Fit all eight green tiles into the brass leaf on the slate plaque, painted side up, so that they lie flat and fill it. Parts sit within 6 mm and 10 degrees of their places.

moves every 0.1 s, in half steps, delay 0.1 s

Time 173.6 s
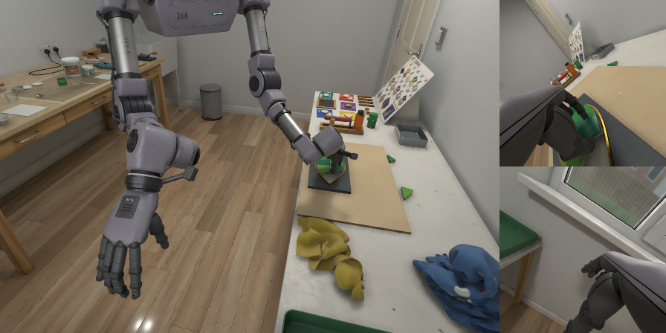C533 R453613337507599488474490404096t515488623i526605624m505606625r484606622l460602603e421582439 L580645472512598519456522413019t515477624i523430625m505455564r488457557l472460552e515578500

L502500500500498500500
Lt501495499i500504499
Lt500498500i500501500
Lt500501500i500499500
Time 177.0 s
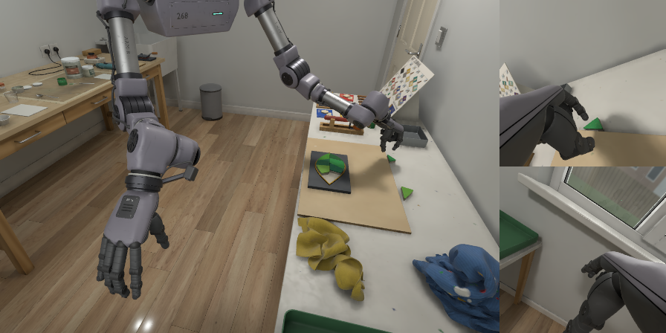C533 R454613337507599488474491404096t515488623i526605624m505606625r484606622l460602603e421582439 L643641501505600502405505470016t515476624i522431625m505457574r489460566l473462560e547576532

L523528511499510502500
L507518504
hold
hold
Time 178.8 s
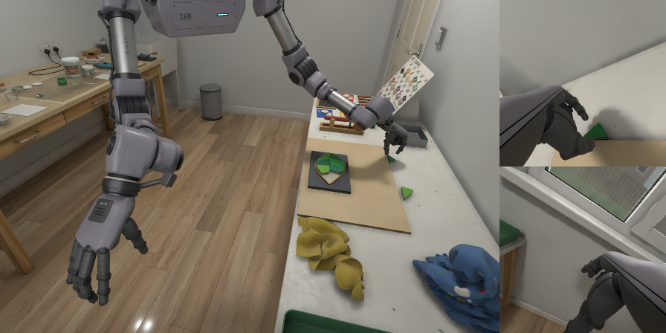C533 R441613334506599488464491407096t515488623i526605624m505606625r484606622l460602603e419582438 L646645503504600501404504474016t515476624i522431625m505457574r489460566l473462560e555577541

L486500563500492502500 B509503480
L487500557500494502500 B508503482
L493500547500494500500 B507502485
L492500537 B506502488
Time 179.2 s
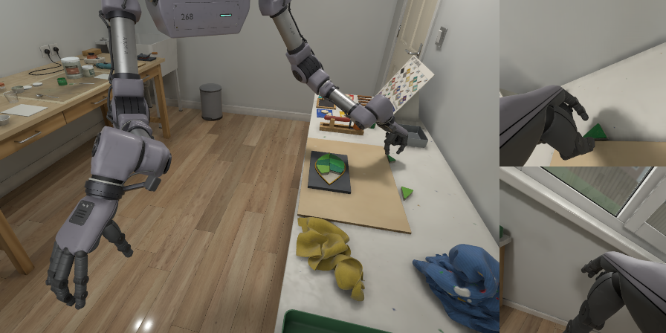C533 R434613332505599487459491409096t515488623i526605624m505606625r484606622l460602603e418582438 L646645502504600501403504475016t515476624i522431625m505457574r489460566l473462560e558575545

L494500526500496500500 B504501492
L497500515 B502501496
hold
hold
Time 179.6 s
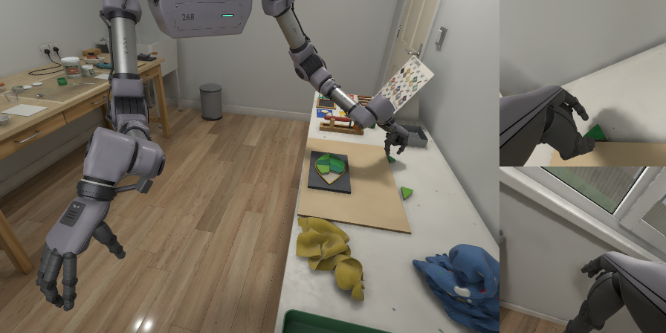C533 R431613332505599487457490410096t515488623i526605624m505606625r484606622l460602603e417582438 L646645502504600501403504474016t515476624i522431625m505457574r489460566l473462560e560574546

hold
hold
L499506504
L500514508
L499520506
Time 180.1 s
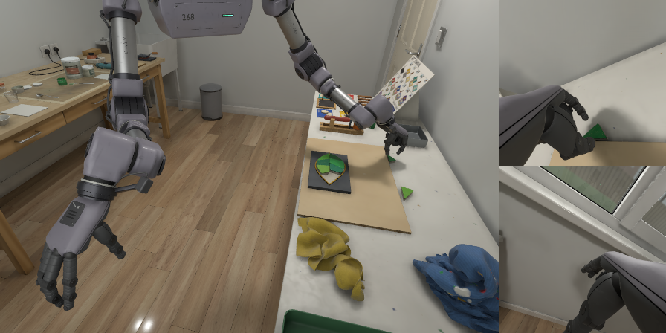C533 R431613332505599487457490410096t515488623i526605624m505606625r484606622l460602603e417582438 L646646503504600501403504474016t515476624i522431625m505457574r489460566l473462560e560574546

L502518501
L504514499
L504510501
L506506501
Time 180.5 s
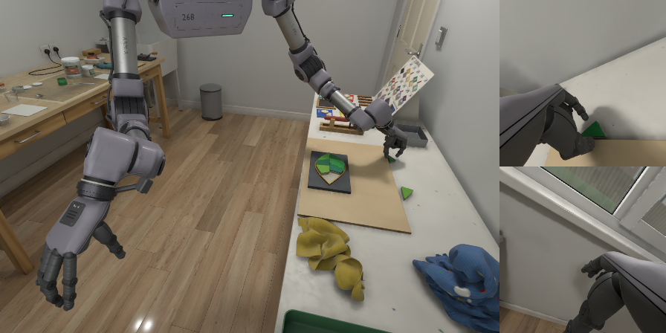C533 R431613332505599487457490410096t515488623i526605624m505606625r484606622l460602603e417582438 L647650503504600501403504474016t515476624i522431625m505457574r489460566l473462560e559575543

L508502500500498500500
L510502500
L512502499
L513502501
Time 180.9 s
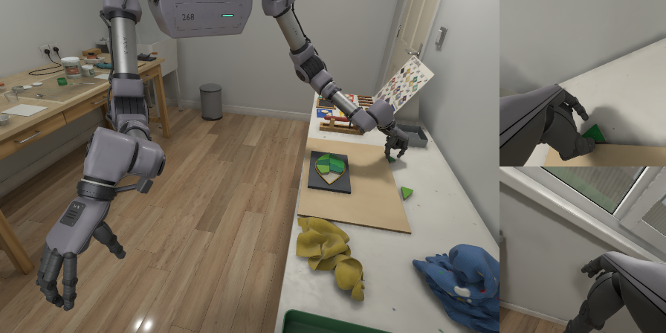C533 R431613332505599487457490410096t515488623i526605624m505606625r484606622l460602603e417582438 L649650503503600501404504473018t514477624i522431625m505457574r489460566l473462560e560575541

L511502502t501498500
L510500500
L512500499
L512500499t501499500
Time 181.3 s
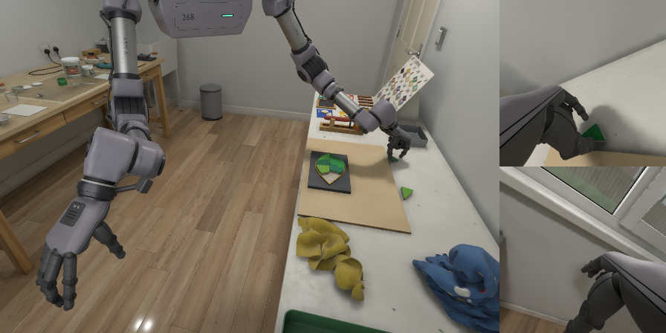C533 R431613332505599487457490410096t515488623i526605624m505606625r484606622l460602603e417582438 L651650503504600501404504474016t515476624i522431625m505457574r489460566l473462560e562574539

L510500500
L506500501
hold
L496498501
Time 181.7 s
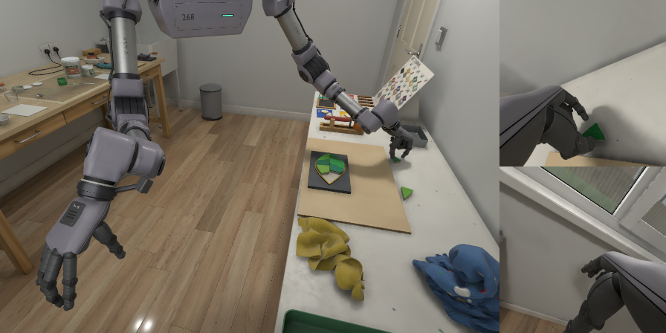C533 R431613332505599487457490410096t515488623i526605624m505606625r484606622l460602603e417582438 L653650503504600501404504473016t516475625i522431625m505457574r489460566l473462560e562574538

L492498500
L490498500t499500500
L494496499
hold
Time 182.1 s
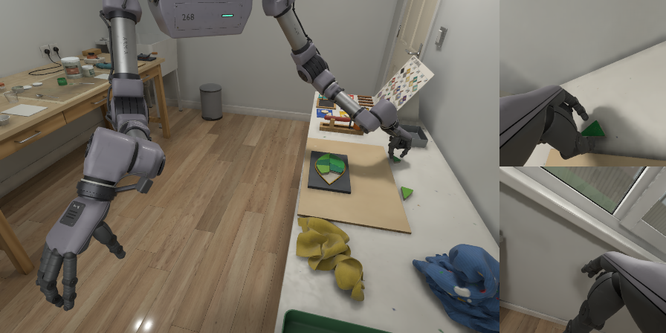C533 R431613332505599487457490410096t515488623i526605624m505606625r484606622l460602603e417582438 L651649503504600501404504473016t515475624i522431625m505457574r489460566l473462560e562574540

Lt500501500
hold
hold
L500504498500502500500
L501508496
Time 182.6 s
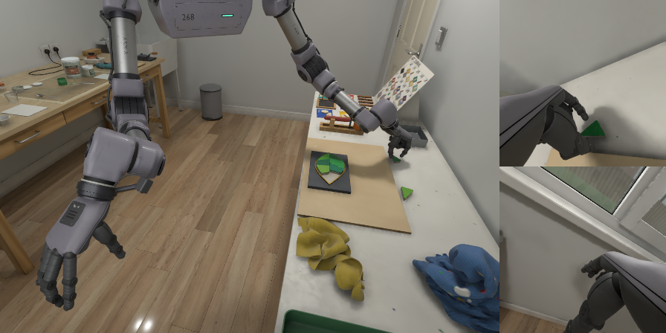C533 R431613332505599487457490410096t515488623i526605624m505606625r484606622l460602603e417582438 L651649503504600501404504474017t515476625i522431625m505457574r489460566l473462560e562574540

L499510496
L499512496t500498500i500501500
Lt500494500i500504500
L502506500
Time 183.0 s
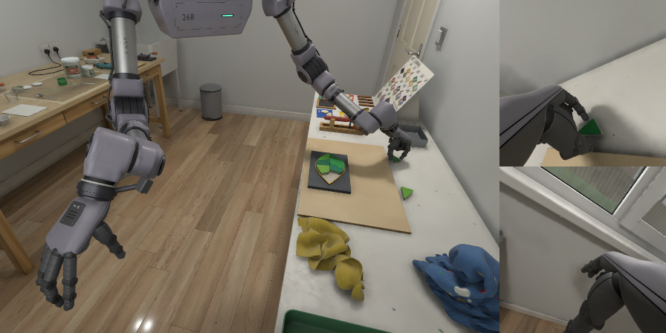C533 R431613332505599487457490410096t515488623i526605624m505606625r484606622l460602603e417582438 L651651502504600501403504474014t515474625i522432625m505457574r489460566l473462560e561575538

Lt500495500i500504500
Lt500495500i500504500
Li500504500
Lt500495500i500502500
